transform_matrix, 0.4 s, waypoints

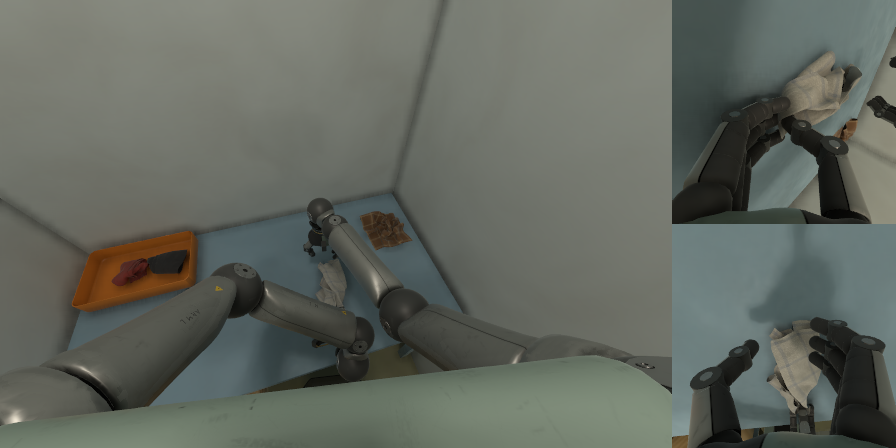R 589 -7 878, 1 0 -100, 6 -100 0, 59, tips 0 -39 145, 23 38 147, 0 37 147, -23 37 147. L 366 -48 828, 66 3 -75, 75 3 66, 0, tips 0 6 143, 23 -2 145, 0 -12 148, -23 -5 145. Base. Head -6 53. Camera 129 -7 1649, 60 -6 -80, -10 -100 0
right matrix: 0.998 0.059 0.014 0.589 0.059 -0.998 0.001 -0.007 0.014 0.000 -1.000 0.878; gripper: 0.059; thumb: 0.000 -0.039 0.145; index: 0.023 0.038 0.147; middle: 0.000 0.037 0.147; ring: -0.023 0.037 0.147
left matrix: -0.045 0.750 0.660 0.366 0.999 0.033 0.031 -0.048 0.001 0.660 -0.751 0.828; gripper: 0.000; thumb: 0.000 0.006 0.143; index: 0.023 -0.002 0.145; middle: 0.000 -0.012 0.148; ring: -0.023 -0.005 0.145
base: 0.000 0.000 0.000
head: -0.099 0.919

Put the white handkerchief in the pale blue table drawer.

right matrix: 0.991 0.123 0.051 0.540 0.132 -0.958 -0.253 -0.004 0.018 0.257 -0.966 0.869; middle: 0.000 0.038 0.147; ring: -0.023 0.038 0.147
left matrix: -0.045 0.750 0.660 0.366 0.999 0.033 0.032 -0.048 0.002 0.660 -0.751 0.828; gripper: 0.001; thumb: 0.000 -0.002 0.140; index: 0.023 -0.002 0.144; middle: 0.000 -0.003 0.144; ring: -0.023 -0.003 0.144
